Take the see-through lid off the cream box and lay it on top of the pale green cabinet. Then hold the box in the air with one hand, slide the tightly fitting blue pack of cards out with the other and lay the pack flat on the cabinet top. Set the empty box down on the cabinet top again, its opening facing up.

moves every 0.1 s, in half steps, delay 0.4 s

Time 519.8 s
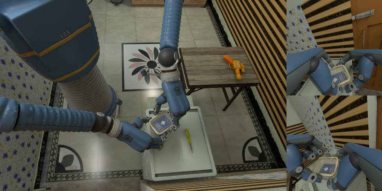C563 R528701306561564546561500421077t527522698i542625700m511623700r481569590e387586290 L537689313484594471443515581060t528484698i527371700m511427601r481431590e535600466

hold
hold
R488492489 L501496504500494502500
R478488472 L505496505497486503500
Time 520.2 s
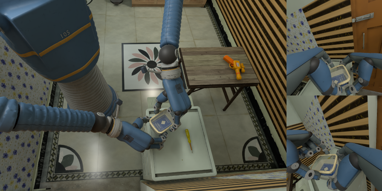C563 R528701306561564546561500421077t527521698i542625700m511623700r481569590e387586290 L537685313483594471443514581060t528484698i527371700m511427601r481431590e535597466

R460482445 L508496508497476505500
R446478427 L512496509496468507500
R439474415 L514494510496462509500
R440476417 L516494510496460509500e500526490
R451480432 L516494510495458511500
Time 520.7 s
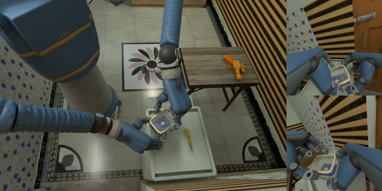C563 R526700303561565546561500420077t527521698i542625700m511623700r481569590e382586287 L538685313483594470438514577060t528484698i527371700m511427601r481431590e535597467

R466486455 L518494511495458511500
R482490479 L520494511495458511500
L519494513496460509500
L519494513498460510500
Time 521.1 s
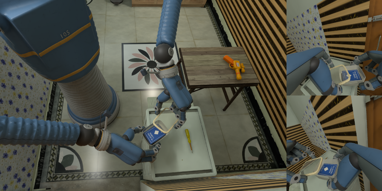C563 R516696288561565546561500421077t527521698i542625700m511623700r481569590e367587281 L542684314486592463421512560060t528484698i527371700m511427601r481431590e536600468

L519496513498458510500e491514461
L518502511497458512500
L516516510496460509500
L511554507498470508500
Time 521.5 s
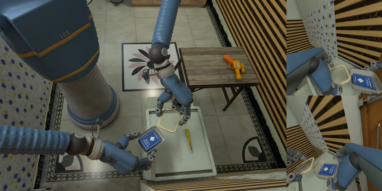C563 R512695283561564547561500421077t527521698i542625700m511623700r481569590e363588279 L546683315490589456407507536060t528484698i527371700m511427601r481431590e535601465

L507592506499482504500
R500494502 L503618505e492574465
L501620504e492580473
L499600504e492572475
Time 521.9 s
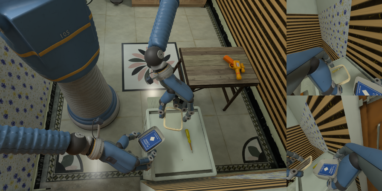C563 R512695283561564546561500421077t527521698i542625700m511623700r481569590e364588279 L550685317496587451401501510060t528484698i527371700m511427601r481431590e534604460

L497576503
L497552505
L497534505
L499514504
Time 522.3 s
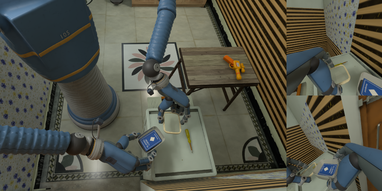C563 R512695283561564546561500420077t527521698i542625700m511623700r481569590e363588279 L551705317497588452400500505060t528484698i527371700m511427601r481431590e533616457

R499496504
hold
hold
hold
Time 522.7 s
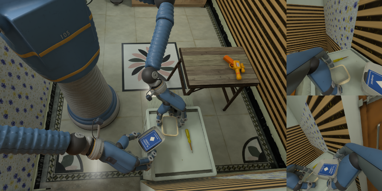C563 R512695283561564546561500420077t527521698i542625700m511623700r481569590e363588279 L551715317498587451400500505060t528484698i527371700m511427601r481431590e532620456

hold
hold
L500498502
R501496506
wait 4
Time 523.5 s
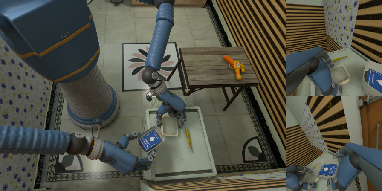C563 R512695283561564546561500421077t527521698i542625700m511623700r481569590e363588279 L551715317497587451400500505060t528484698i527371700m511427601r481431590e532620455

R499494504 Lt500483499i501517499
Lt501500500i500501500
Lt500502500i500499500
L499500504t500502500i500498500
Lt499503500i500497500
Lt499507500i500491500m500501505r500502504
Lt498508500i500489500m500501509r500503509
Li500491500m500500509r500504510
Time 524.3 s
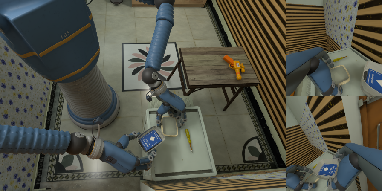C563 R512695283561564546561500421077t527521698i542625700m511623700r481569590e364588279 L551715317498587451400500505063t528487698i526368700m511427601r481431590e532620455

Li500497500m500500509r500501509
Lt498502499i500501500m500501508r500501507
Lt498499499i500502500m500501508r500500505
Lt499491500i500509500m500501503r500500501
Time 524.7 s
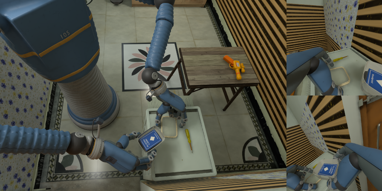C563 R512695283561564546561500421077t527521698i542625700m511623700r481569590e364588279 L551716317497587451400500505075t528494698i526357700m511429609r482434599e532620455

Lt500478500i501521500m500500496r500499496
Lt501473500i502524500m500501495r500500495
Lt500486500i501510500m500500495r500500495
Lt499489499i500510499m500500495r500500495
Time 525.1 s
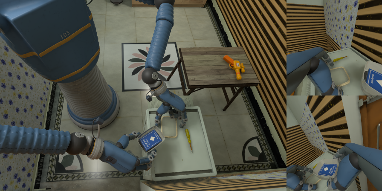C563 R512695283561564546561500421077t527521698i542625700m511623700r481569590e364588279 L551716317497587451400500505073t527493698i527360700m511430619r482435606e532620455

Lt498510500i499488500m500500495r500499496
Lt497516500i499483500m500500495r500499496
L499504504m500500499r500499499
Lt497503500i500501500m500499510r500501509
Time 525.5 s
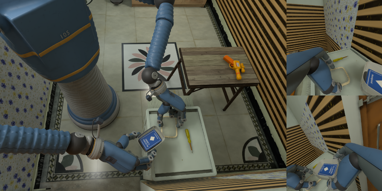C563 R512695283561564546561500421077t527521698i542625700m511623700r481569590e364588279 L550715317497587451400500505045t529474698i528377700m511430612r482435599e532620455

Lt497507500i500498500m500499510r500502511
Lt496508500i500497500m500500509
Lt496509499
Re496532491 Lt495507499
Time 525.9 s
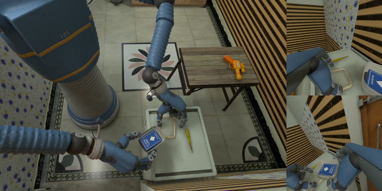C563 R513695283561564546561500421077t527521698i542625700m511623700r481569590e364588279 L551715317497587451400499505064t529486698i527363700m511430611r482434599e533620456

Re487542486 Lt495505499
Re487550485
R500494502e487550486
Re486546488 Lt496501500
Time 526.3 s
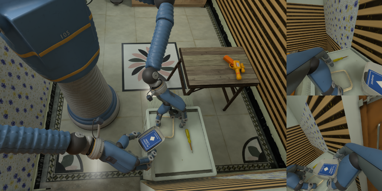C563 R513695284561564546561500421077t527521698i542625700m511623700r481569590e363589279 L551715317497587451400499505072t528493698i527360700m511430620r482436606e533620456

Re492548490
Re488544491 Lt496500500
Re492544492
Re496546493 Lt496499500
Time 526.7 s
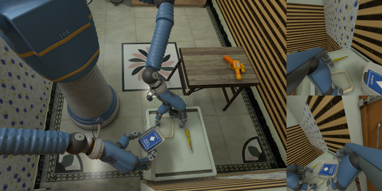C563 R512695283561565546561500421077t527521698i542625700m511623700r481569590e359595277 L551715317497587451400499505073t527494698i527360700m511430620r482436606e532620455

Re491542494
R499496504500500498500e495546495
R499496504e495548495 Lt496499500
Re493546496 Le495514488
